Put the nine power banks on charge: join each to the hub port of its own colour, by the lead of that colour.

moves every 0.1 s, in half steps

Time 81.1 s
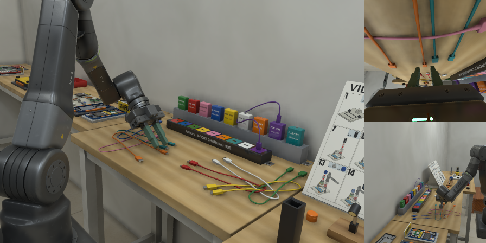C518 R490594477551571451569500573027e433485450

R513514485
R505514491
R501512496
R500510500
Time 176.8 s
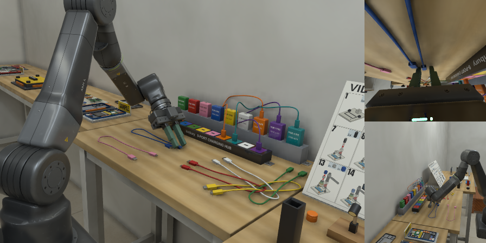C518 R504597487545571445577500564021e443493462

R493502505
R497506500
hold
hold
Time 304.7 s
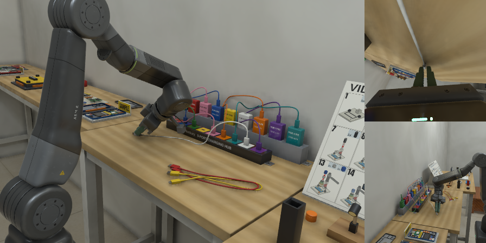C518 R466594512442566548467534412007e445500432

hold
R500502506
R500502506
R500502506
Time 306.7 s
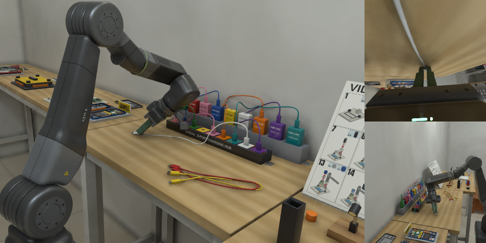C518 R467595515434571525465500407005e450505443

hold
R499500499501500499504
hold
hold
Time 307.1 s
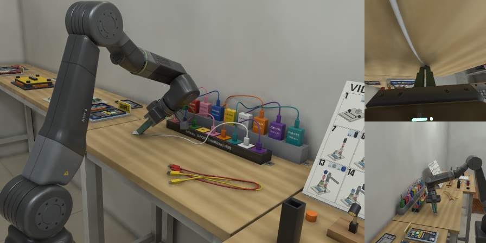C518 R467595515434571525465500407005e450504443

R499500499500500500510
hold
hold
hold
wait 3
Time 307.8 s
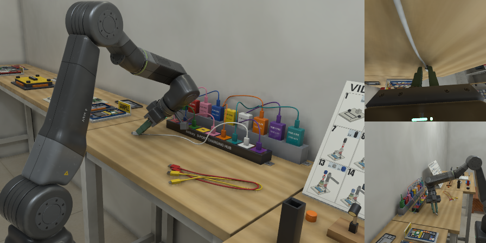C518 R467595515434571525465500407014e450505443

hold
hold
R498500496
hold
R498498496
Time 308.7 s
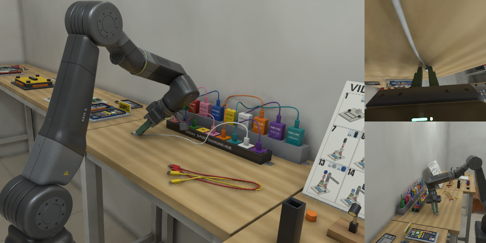C518 R467596514434571525464500407014e450504442

R497506497
R499508499
R500506497
hold
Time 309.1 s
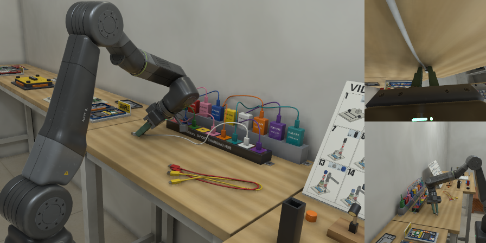C518 R467597514434571525465500406014e450505443

hold
hold
hold
R499500499500500500486
hold
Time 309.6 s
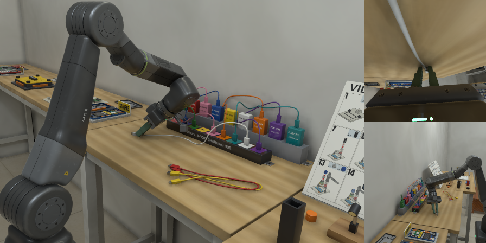C518 R467597514434570525465500406014e450505443

hold
hold
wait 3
R500500500499500499510
hold
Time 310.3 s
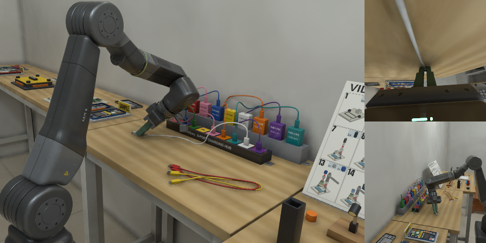C518 R467597514434571525465500406006e450505443

hold
R499500499
hold
hold
R499498499
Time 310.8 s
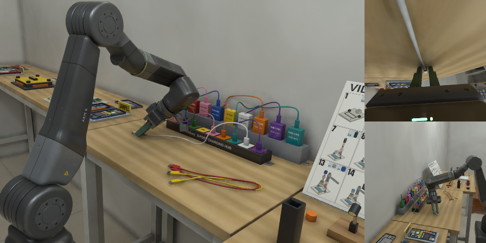C518 R467597514434571525465500406016e450505443

R499492499
R501484499
R504478498
R507476495
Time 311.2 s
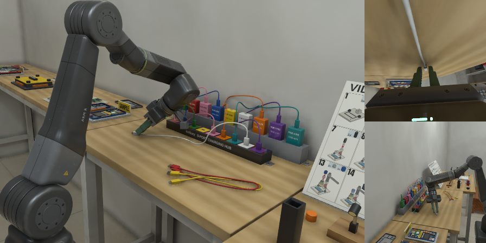C518 R467594514434571525465500406017e449504442

R508474494
R508480494
hold
hold
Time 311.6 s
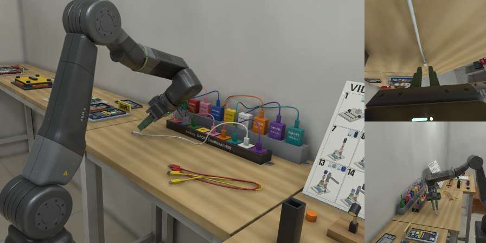C518 R469591513434571525465500406017e449503441

hold
R490498499512500495492
R482500500525498490500
R479498497531498490500
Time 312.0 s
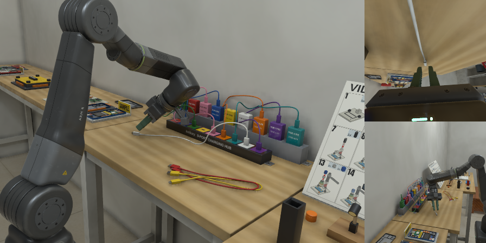C518 R467591513436571531465509407017e447502438

R482502500531498490500
R486502501529498489500
R490502502526498489500
R496508499517500493500
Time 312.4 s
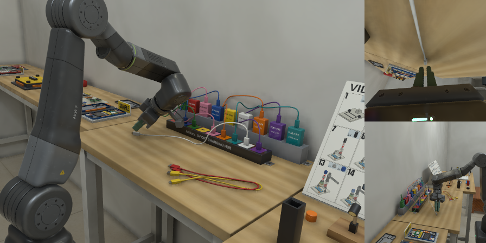C518 R464591514441567545468532411007e443499432

R499514499
R500514500
R500512500
R499506499
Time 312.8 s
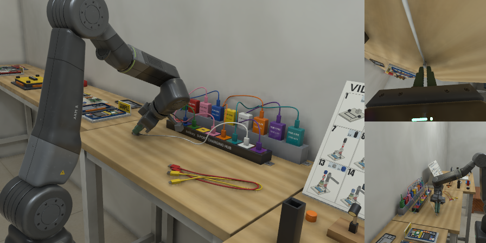C518 R464594514442567547468534412007e444500433

R499502499
R499502501
R500502503
R502502504
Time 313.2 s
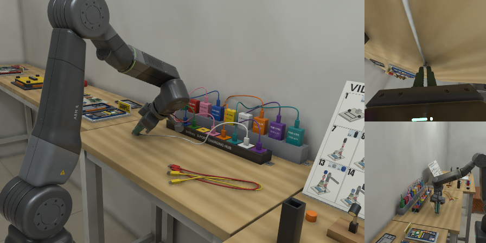C518 R464594514442566547468535412007e444500433

R502502504
R500502506
R500502506
R500502506
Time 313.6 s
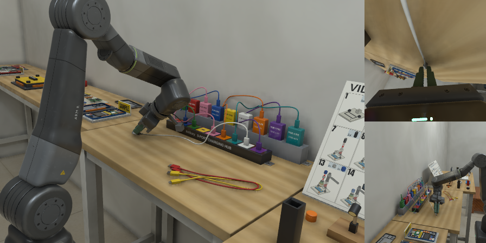C518 R465594515442566547468534412008e445500434

R500502506500500500497
R500502506
R502502504497500500500
R500502503485500505500
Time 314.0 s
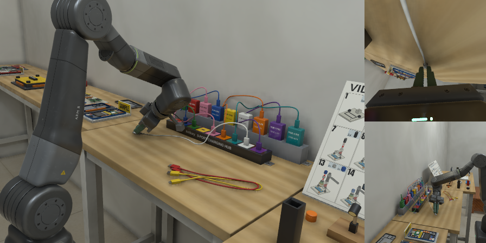C518 R465594516441567545468533411007e445501435

R500502503474500508500
R500504500468500512500
R499508499467500513509
R499504499471500511500
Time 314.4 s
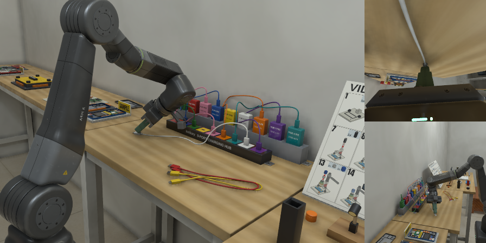C518 R465595517435570530466509406000e448503441

R499504499476500508500
R497502497486498504500
hold
R498502496
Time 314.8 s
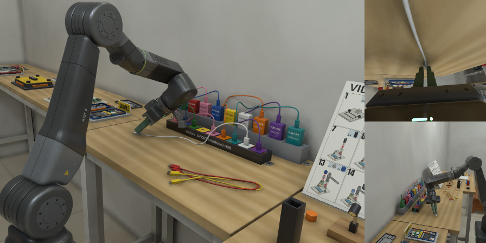C518 R465595517433571524467501406008e449505444

hold
hold
hold
R499498499
hold
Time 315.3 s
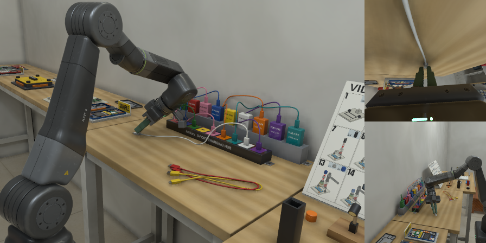C518 R465595517433571524467500406008e449505444

hold
hold
R500500497500500500506
R500502497
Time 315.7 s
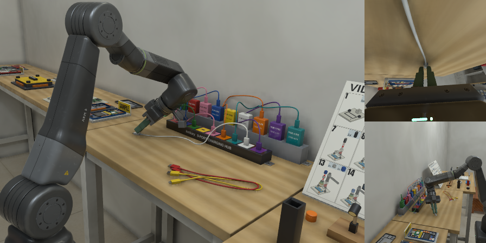C518 R465595517433571524467500406008e449505444

hold
R497502497
hold
hold
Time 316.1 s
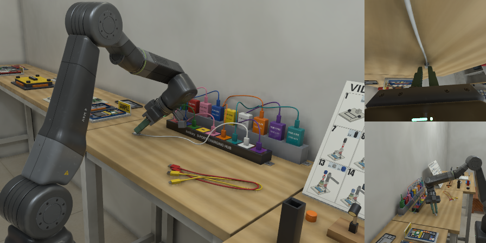C518 R465595517433571524467500406014e449505444

hold
hold
hold
R498502496
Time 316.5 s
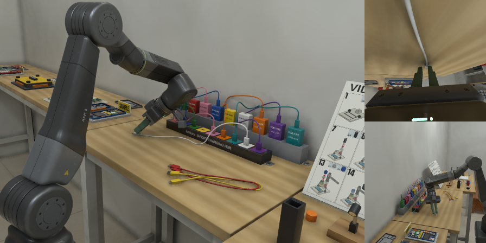C518 R465595517433571524467500406014e449505444

hold
hold
R498502496
R497502494
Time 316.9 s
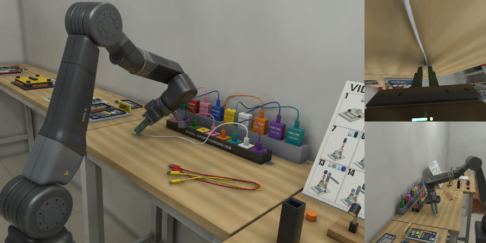C518 R465595517433571524467500406013e449505444

hold
R497504494
hold
R497508494
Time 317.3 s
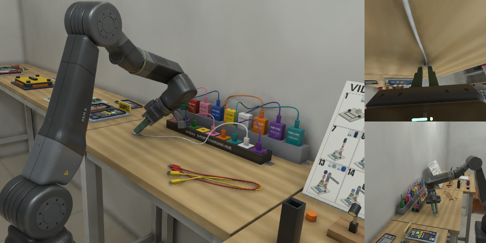C518 R465595516433570524467501406013e449505444

R497512494
R498514496
R498516496
R497516494
hold
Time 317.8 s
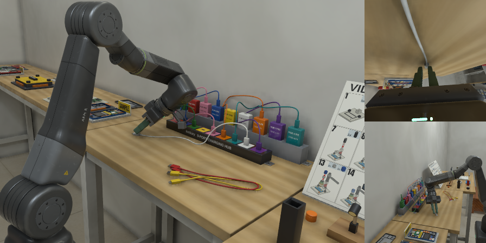C518 R465595516433570525467501406013e450505444

hold
R497510494
R498502496
hold
R500502500499500499500
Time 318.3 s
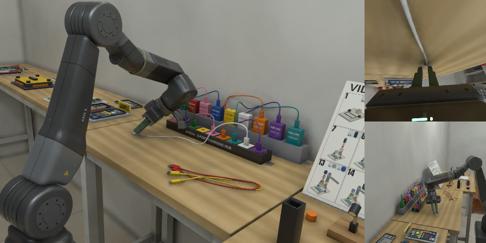C518 R465595516433570524467500406013e449505443

R499502501
R500502503
R500502500
R499502499
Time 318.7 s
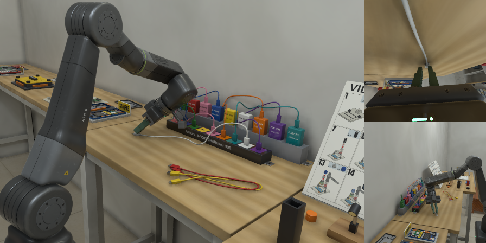C518 R465595516433570524467500406014e449505444

R498502496
R497502494
R495502493
R497502492
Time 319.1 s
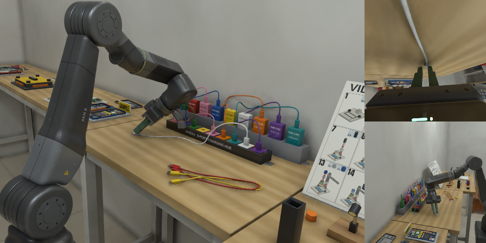C518 R465595516433570524467500406013e449504443

R497502492
hold
R499508499
R500512503
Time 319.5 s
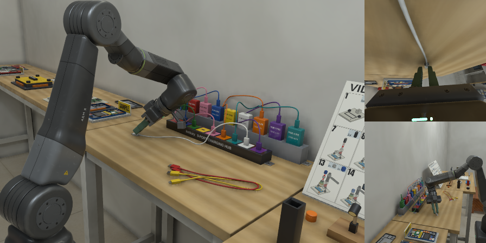C518 R465595515433570524466500406014e449504443

R500514503
R500516503
hold
hold
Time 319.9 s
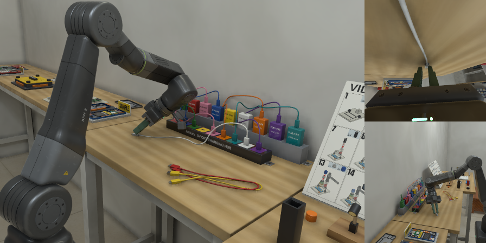C518 R465595515432570524467500406014e450505444

R500512503
R499506501
hold
R499506499
R498506496
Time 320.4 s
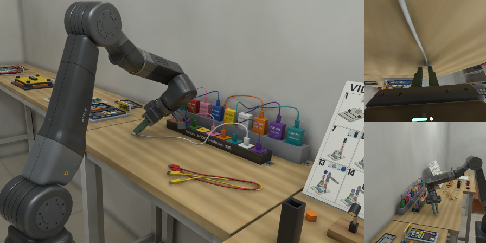C518 R465595515433570524467500406014e449505443

R497506494
R497506492
R495506490
R495506490
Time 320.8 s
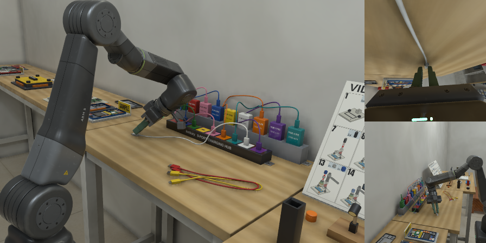C518 R464595515433570524466500406013e449504442

R495506490
R495506490
R495506493
R497502494
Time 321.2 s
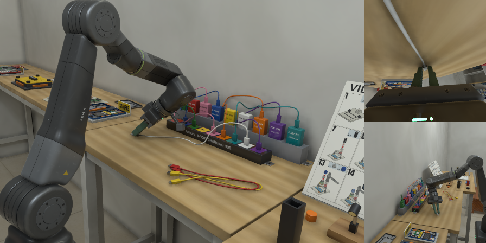C518 R464596513433570524467500406014e448504442

R498500493
R498502496
R499504499
hold
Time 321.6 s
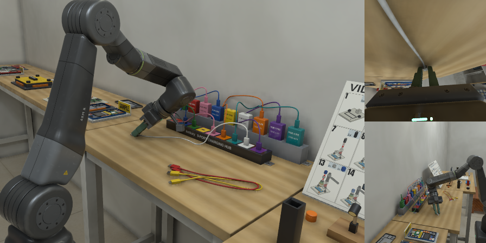C518 R464597513433571524467500406014e448504442

hold
hold
R500500497500500500493
R500500497500500500493
R499498499500500500486
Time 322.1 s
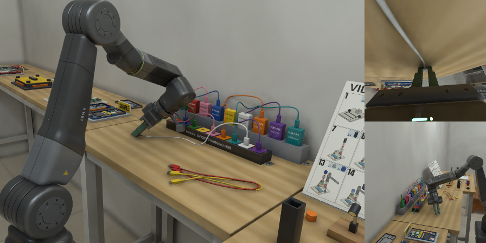C518 R464597513433571524467500406011e448504442

R499498499
hold
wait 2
R499492499
R499484499
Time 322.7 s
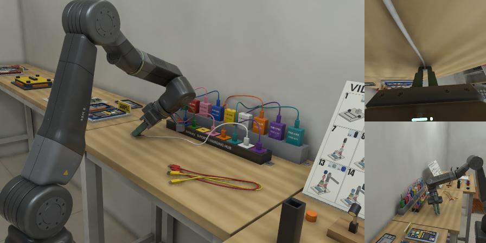C518 R464596513433571524467500406011e448504442

R499474499
R501466499501500499500
R515460498508500491500
R532456497516500482500
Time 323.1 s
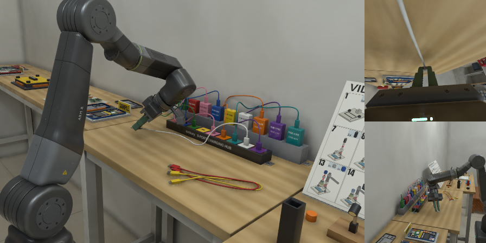C518 R465590513435572525467503406011e446502438

R549458496522498469500
R563464495526494459500
R575466495527492452500
R582468496526490451500
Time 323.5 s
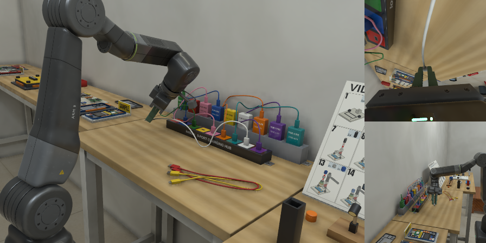C518 R478582512455581537475529408011e442499430

R586468494523488448500
R589470494519488447500
R590470493516486447500
R592472491513484447500
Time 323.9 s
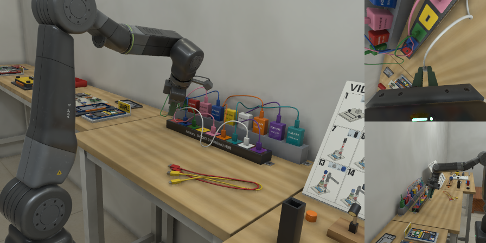C518 R497575511484587547499547412011e439497425

R594472491509484446500
R594472491507484444500
R594474491501482445500
R597474491499482445500
